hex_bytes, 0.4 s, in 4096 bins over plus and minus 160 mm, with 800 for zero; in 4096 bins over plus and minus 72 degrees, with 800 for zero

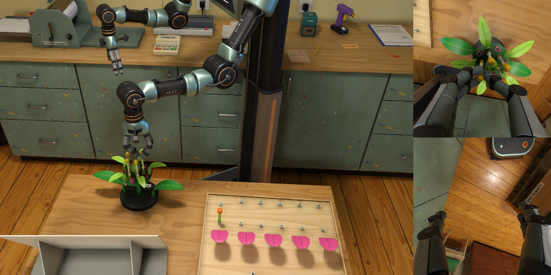R -418 868 1624, 0 100 0, 44 0 -90, 126, tips 0 -75 146, 12 74 147, -12 74 147. L -225 891 1035, 3 100 1, -99 3 -10, 1, tips 0 10 146, 12 -6 147, -12 -10 147. Base. Camera 1111, 0 62 78, 100 0 0

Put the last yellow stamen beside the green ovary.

8008008008008008000008008008008008008008008008007FA803864800800800FFF800800800800800800800800800800800800
